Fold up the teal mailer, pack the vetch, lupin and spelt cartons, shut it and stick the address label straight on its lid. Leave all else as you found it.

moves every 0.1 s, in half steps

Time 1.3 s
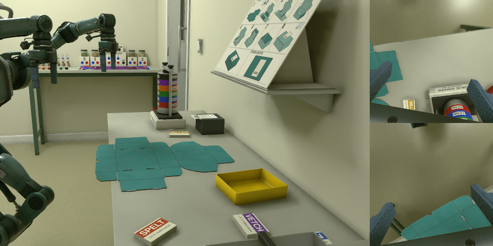C515 R370555570500600500515500599110e327511509 L411548653500600500514500599110e353508698

hold
R500494500 L500494500
R500480500e500482500 L500480500e500482500
R500464500e500464500 L500464500e500464500
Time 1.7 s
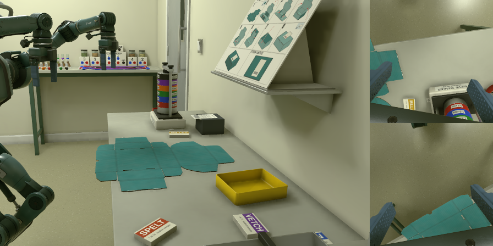C515 R371552570500600500515500599110e327510509 L411545653500600500515500599110e353506698

R500452500e500454500 L500452500e500454498
R500450500e500454502 L500448500e500454498
R500450500e500454502 L500450500e500454498
R500462500e500458498 L500462500e500458502
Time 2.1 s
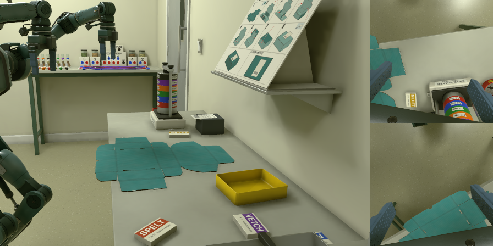C515 R370542570500600500515500599110e327500509 L411535653500600500515500599110e353497698

R500478500e500468498 L500478500e500468504
hold
hold
hold
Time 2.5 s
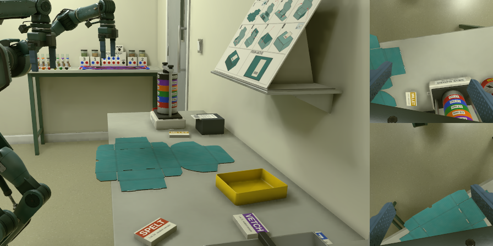C515 R370540570500600500515500599110e327496509 L411533653500600500514500599110e353493698

hold
hold
B501499501
B504496503
B508492505
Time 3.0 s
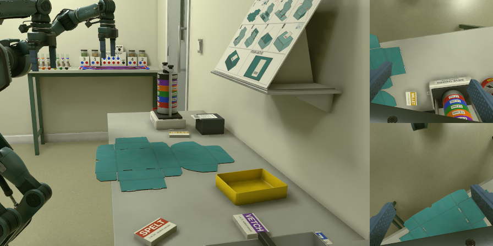C515 R371540569500600500514500599110e328496508 L412533653500600500514500599110e353493698

B511488507
B515484510
B519481513
B523477516
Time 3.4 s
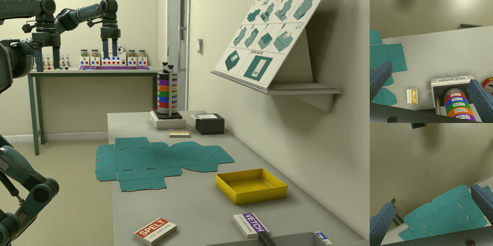C515 R377540565500600500511500599110e336496503 L415533650500600500511500599110e356493693

B526474517
B529471519
B531469521
B533467523
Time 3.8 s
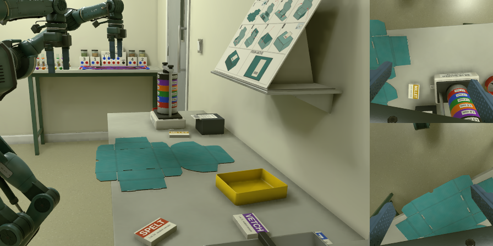C515 R390540557500600500506500600110e352496493 L423533644500600500506500600110e362493684

B535465524
B537463525
B539461526
B539461526
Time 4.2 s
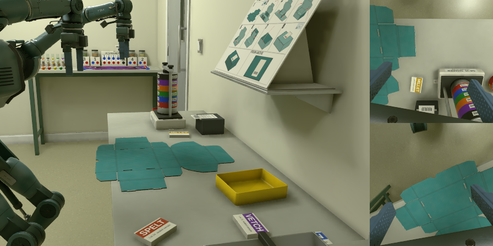C515 R407540548500600500499500600110e373496481 L434533637500600500499500600110e369493673

B539461526
B539462526
B539462526
B538463525
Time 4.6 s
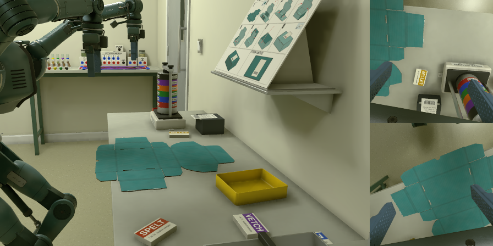C515 R425540540500600500491500600110e397496471 L446533630500600500491500600110e379493661

B537463525
B535465524
B533467523
B530470520
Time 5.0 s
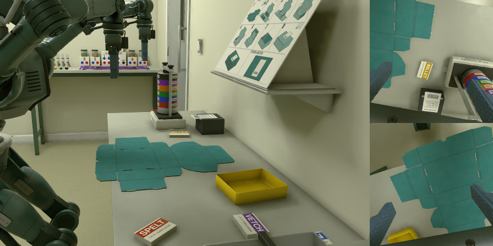C515 R443540534500600500484500599110e420496463 L457533625500600500484500599110e388493651

B527472518
B524475516
B521479515
B518482512
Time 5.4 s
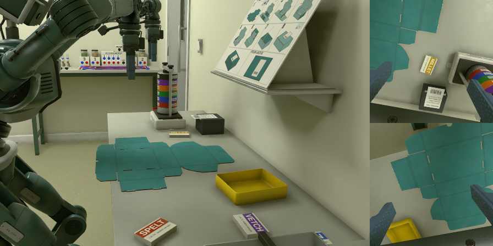C515 R456540530500600500479500598110e436496458 L465533622500600500479500598110e395493645

B514486510
B511489507
B506493504
hold
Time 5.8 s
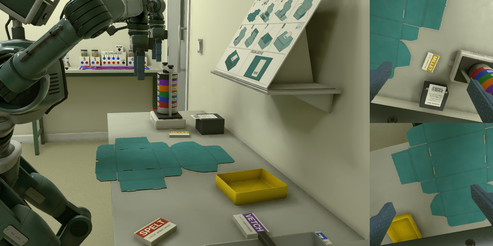C515 R462540529500600500477500597110e443496456 L469533621500600500477500597110e398493642

hold
hold
hold
hold
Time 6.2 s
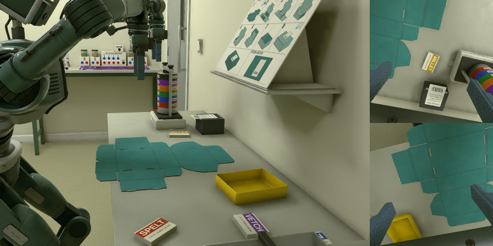C515 R461540529500600500477500597110e443496456 L469533621500600500477500597110e398493642

hold
hold
R496510497 L489514493
R491522491500500500494 L474530485500500500493
R484540484 L454552473
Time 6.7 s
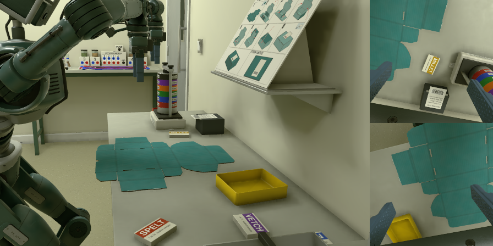C515 R460542528500600500477500597110e443497455 L466536619500600500477500597110e396493644

R477556477500500500488 L439570461500500500488
R472570471 L428582457e462514535
R470578468500500500494 L426586455500500500495e468514530
R470580468 L426584455e475516525
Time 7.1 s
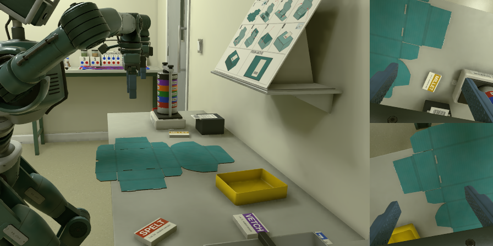C515 R455556522500600500477500597092e443503447 L452552611501600501477500597093e389496651

R468580468500500500494 L426586455498502502495e482516520
R467580466 L424588455
R468578468500500500496e494530468 L424586455498500500494
R470574470e493524475 L424584455
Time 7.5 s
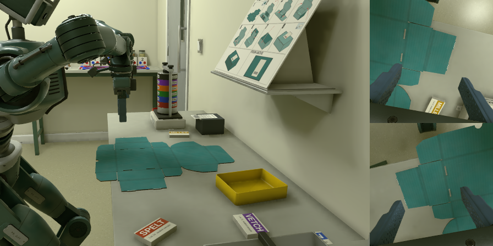C515 R448573515500600500477500597082e442510440 L437571601500600500477500597082e386500654

R474564473e495524478 L432578458e517528508
R481546480 L448560468e521530505
R488530487 L465540478
L483518490
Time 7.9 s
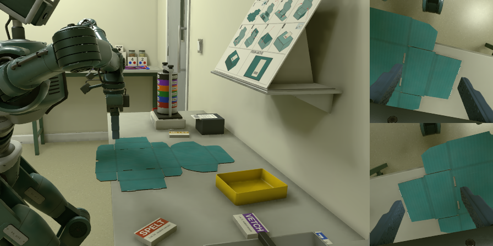C515 R444583511500600501477500597082e441514436 L426583595500600500477500597082e389504656

R498504498500502500497 L494506497
R500500500500502500497 L500500500
hold
hold
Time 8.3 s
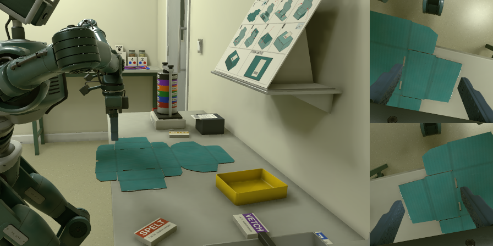C515 R444584510500600500478500597082e441514436 L425584594500600500477500597082e389504655

R500500500500500500497
R500500502500500500497
hold
hold
hold
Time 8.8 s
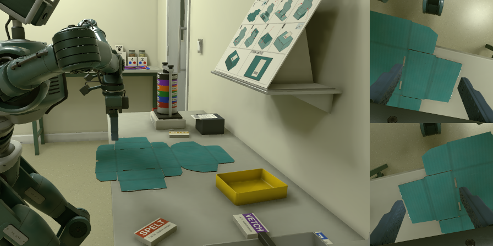C515 R444584510500600500478500598079e441514436 L425584594500600500477500597082e389504655

R500510498500500500497 L500510500500500500494
R500524498502500500485 L498524498498500500483
R498546498504500501500 L498544498494502499500
R496564497506498501484 L498562496492502499482e512552519
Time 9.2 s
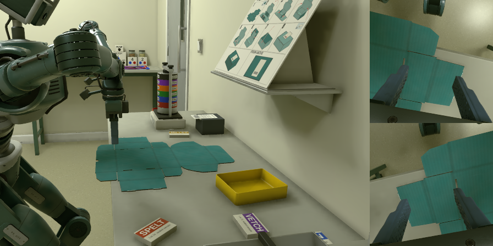C515 R444589510500600502478498598064e442517436 L425589594501600498478502597065e391507656

R493574495508498501500 L496572497492500499500e515566520
R494580497510500501485 L496576497492500497485e510570519
R496584497508500503500 L496582499492500497500e508570515
R496588497506500501500 L498586498492500499500e508576513
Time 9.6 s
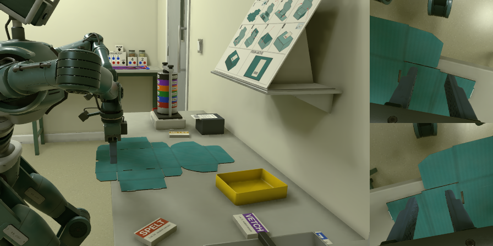C515 R442605509498600508477492597040e443526434 L424606593502600492478508597041e393521660

R498578498504500500500 L498576498e509562509
R498562498 L498560498
R500540498 L500538500500500498500
R502520500 L500520500
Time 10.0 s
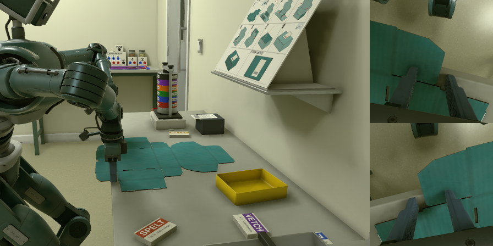C515 R442619509498599510477490597040e445533435 L424619593502599490478510597041e396531661

R500506500 L500508500
hold
hold
R498502514 L504504487
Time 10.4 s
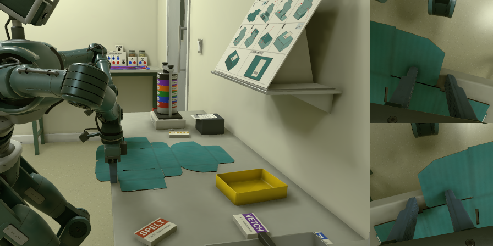C515 R442619509498600509477490597040e445533435 L424619593503600491478510597041e396531660

R495500527502500502500 L509500475498498500500
R495488527508498503500 L511488474492498499500
R498474516514498502500 L506474485486500498500
R496458519523500503500 L504458483477500495500
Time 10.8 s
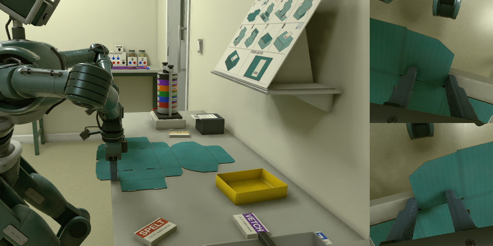C515 R442617512497599512477487596042e446533436 L425617590503599488477513597043e397531660

R496454519527500505500e464490458 L504456481473500493500
R500478500521500505500e462500456 L500478498479500495500
R503508479e465508462 L496508519e457508524
R505532477e481512478 L495530523e477510513
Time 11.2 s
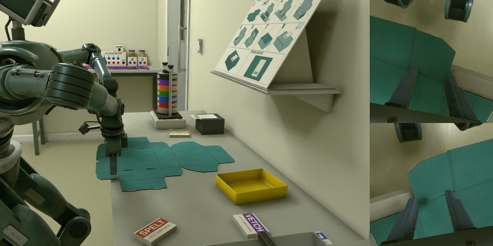C515 R442613511494597524478475594040e439533428 L425613591506597476478525594041e387532665

R503536492 L499536510498500498500
R499524508504500501500 L501524492496500499500
R494504519510500503500 L504504481490500497500
R495480521521500503500 L505480475479500495500
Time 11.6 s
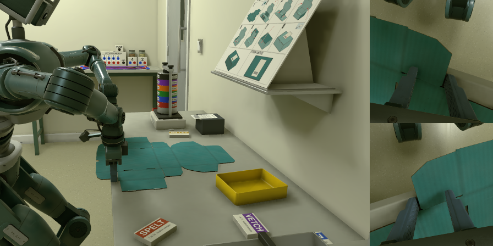C515 R442617512493596527478472593041e439535428 L425617591507596472478529593041e387534665

R495464523529500506500 L507462477471500494500
R492450535527498505500 L508448467475500493500
R490450546 L511452456
R490458550 L512460452
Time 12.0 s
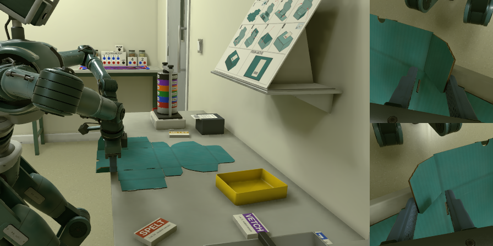C515 R440609517490591541478458588040e435534424 L426609585510591460479542589041e383533667

R487468554 L513468446e555480475
R486482562e549482554 L513480440e565478470
R488496562e550488562 L513496440
R489512556e544502561 L513514444
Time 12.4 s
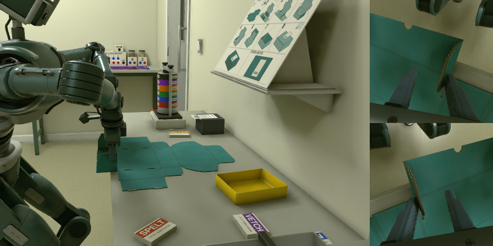C515 R438605529490591541478458588040e445531435 L429605573510591460479542588041e395530660

R490526550e539510554 L512526450
R491536537 L509534461498500500500
R493540527 L504538471
R496542517 L502540484
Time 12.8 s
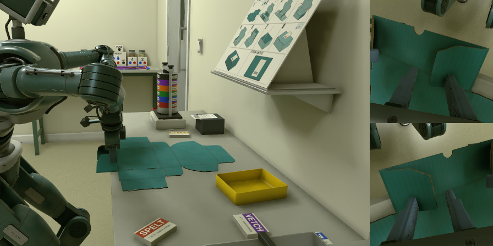C515 R435611537490591541479458588040e452534445 L431611565510591459479542588041e406533654

R499536510 L501536492
R498522502 L502522498
R500508500 L500508500
R501492492 L499494508
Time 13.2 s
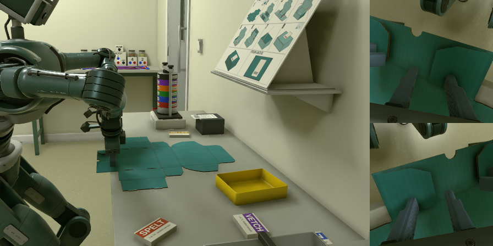C515 R435615539490591541478458588040e453537447 L431615564510591459479542588040e407536653

R504472481 L496474519500500502500
R509442463496502499500 L495442537504500501500
R518420447490500497500 L493420555510500501500
R534424433479500495500e464440456 L500426577521500503500
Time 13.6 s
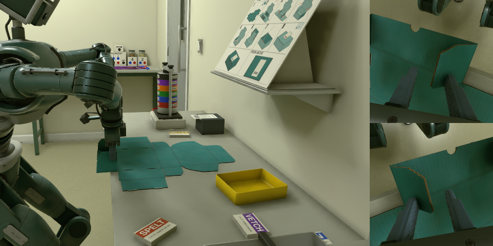C515 R437605532491592538479461590040e448530440 L430605571509592462479539590041e400529658

R552440429473500493500e470448471 L515444589529500506500
R580470448475500493500e489470495 L553472582527500505500
R604496475483502492500e508488515 L585496566520500499500
R618510491487502492500e520496530 L602510558514500498500
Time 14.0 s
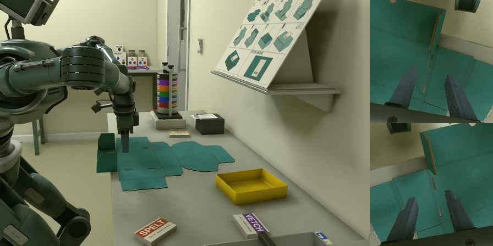C515 R453597522497597523477477595040e445523437 L439597587507597478478523595041e396523659

R618512493489502491500e523500535 L606512557514498496500e533498478
R616514495491500493500e525504537 L604514555512498497500e537500475
R612520496491500495500 L601520552512500499500
R602542497490500499500 L590546545509500505500
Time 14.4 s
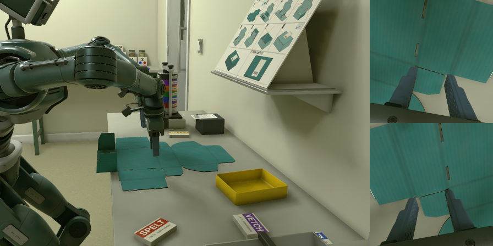C515 R477601521501599516477485596040e450524445 L461600599508599487477515596041e403523654

R585566499489500505500 L575568537507500509500
R554580499493498507500 L547580524505502509500
R528580498496498502500 L524580513
R508558499498500500500 L509558505
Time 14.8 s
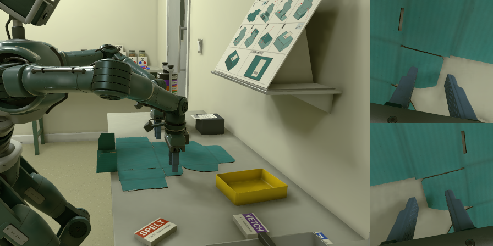C515 R490616521497599510476489597040e456533455 L472616604502599490478510597041e413532648

R502530500 L502530502
R500512500 L500512498
hold
hold
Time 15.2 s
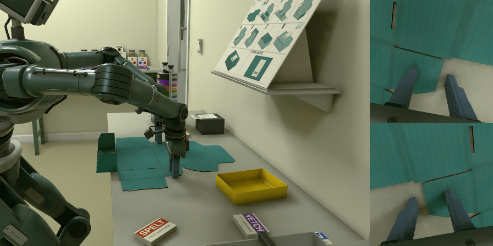C515 R490619521498599510477490597040e456535456 L472619605503600491477510597041e413534647

R502502518 L506504487
R506500532 L513500478498500500500
R504488530506500501500 L513488476492500499500
R500474514512500502500e497492490 L506474487486500498500
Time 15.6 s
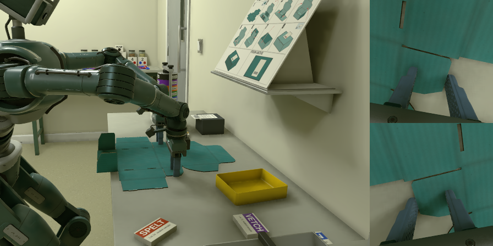C515 R491619524497599510477489597041e457535458 L474618602502599490477510597042e415535646

R496458517523500503500e491488473 L504458481477500495500e478488521
R494456519527500505500 L503454479475500493500
R498480500521500505500 L500478498481502494500
R503510479 L494510519490502497500
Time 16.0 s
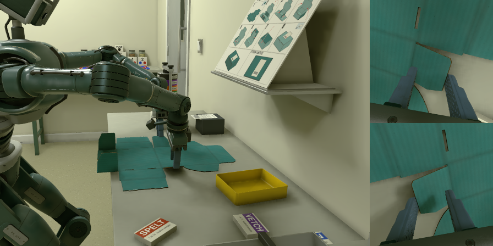C515 R491612525495597524478475594040e455534452 L475611601506597477478524595041e410533650

R505534475 L493532523
R501536492 L497536508
R497524508504500500500 L501524492496500499500
R496504519508500501500 L504504481490500497500
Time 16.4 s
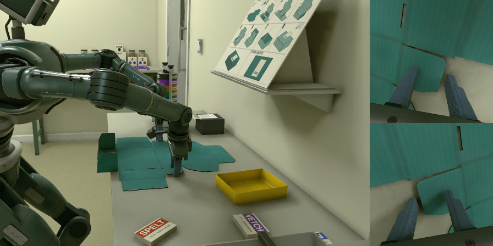C515 R491618523494596526478473594040e454538451 L474617604506596474478526594041e409537651

R495480525521500503500 L505480477479500495500
R495464523529500506500 L505464477471500494500
R492452533525498505500 L508450465477500495500
R487452544 L510450454488500498500
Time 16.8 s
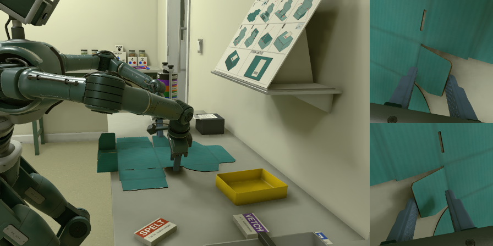C515 R490612527491591540479459589040e453539447 L475611599509591461479541589041e406538654

R488460548 L512460450
R489466556e514480532 L511468444
R488482562e517482542 L513482440
R488498562e515496540 L515496440
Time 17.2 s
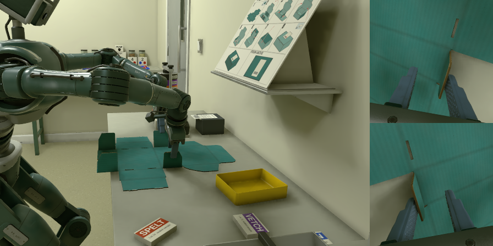C515 R488605538490591541479458588040e455535454 L477604588509591459479542588041e411536650

R487514556e515508540 L513512444e530500468
R488526548e513512539 L512526450e532506466
R493534537 L507536463
R493542527 L506542471
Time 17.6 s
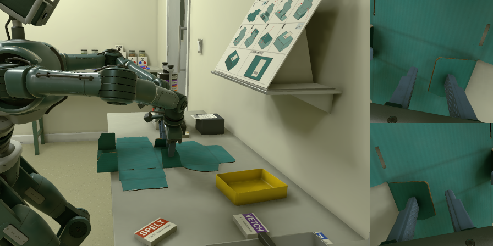C515 R485609549490591541479458588040e458537462 L480609578510591459479542588041e417537643

R496542517 L504540483
R499536508 L501534492
R500522504 L500522498
R500510500 L500510500
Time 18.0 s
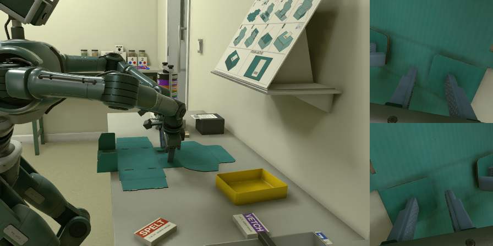C515 R485615551491591541479458588040e459541465 L480614575510591459480542588041e419540641

R501498494502502498500 L499496506500500498500
R504480485501504494500 L496478515501498494500
R508450467500506488500 L492450531505494489500
R508424455500508482500 L487426544510492485500
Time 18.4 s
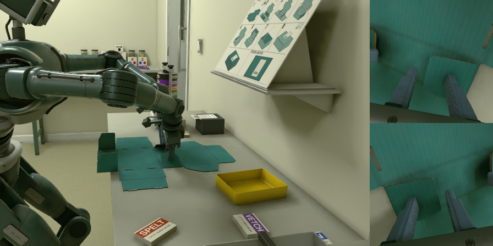C515 R486611548496591541479459589040e458537460 L480610579515591461480541589041e416536645

R506426439489508479500e477434448 L479426559518494486500
R502440423479506478506e474432455 L469440572527494491506e456432532
R489464411474502487500 L451466577528496500500
R473484401476500499514 L435486577523500507510
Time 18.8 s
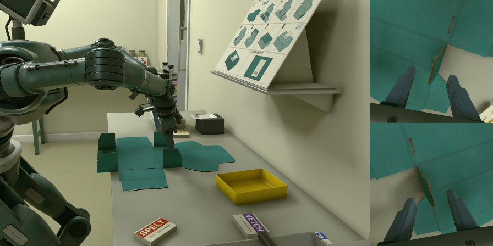C515 R486598532510595530478473594046e452525449 L473597593522595477478528594047e406524652

R461502400481498506500 L423502574516502514500
R455512399481498510505 L416512573512504519505
R452524403483498512500 L416522567510504519500
R454534407483498512500e466508452 L419536565510502517500e447508531
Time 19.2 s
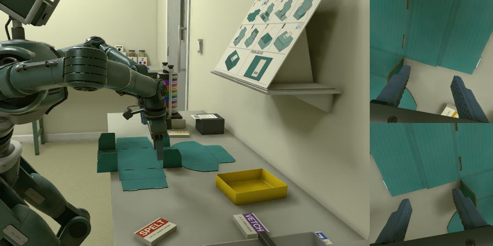C515 R477600511504598517478484596060e444525436 L456599608511598486478516596060e394524660

R460554418485496510500e473514463 L428554555508502515500e459510523
R465570432487498510500e483522474 L439568546508502513500e472524518
R477576459e497526490 L461574529505502509500e487542512
R492568481496500502500e506532501 L483570512e502542504
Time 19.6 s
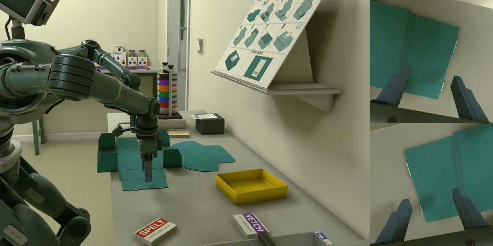C515 R470613498498600510477490597060e440529430 L443612617502600491478509597060e387529664

R497548494e506530503 L497550504
R500526500e504524503 L500524500
R502508500 L500506500
L500504500
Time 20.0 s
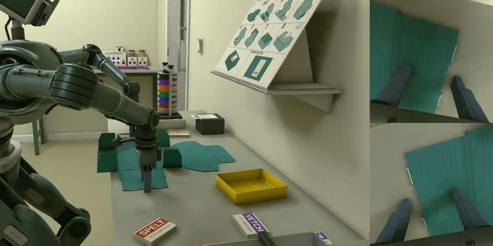C515 R470619497498600508477492597059e441533430 L443619618502600491478509597060e388532664

hold
hold
R496504517 L502502484
R492498529 L504500471
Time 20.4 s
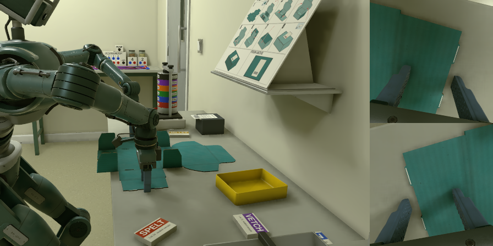C515 R469619498498600508477492597060e442533431 L443619616502600492478508597060e389532664

R492486529508500501500 L505488473494500499500
R496474517512502502500 L502474488488500498500
R496460517519500504500 L502460486481502494500
R497456521523498503500 L503456479479502495500
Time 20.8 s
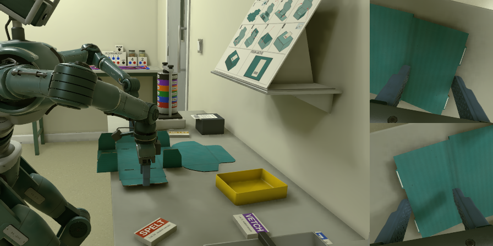C515 R468614501497599515478485596061e440532430 L443613614504599485478515596062e387532665

R495456525523498505500 L507456475477500495500
R495462525523500505500 L507462475477500495500
R500490500512500502500 L502490500488500498500
R505522475502500500500 L495522525498502500500
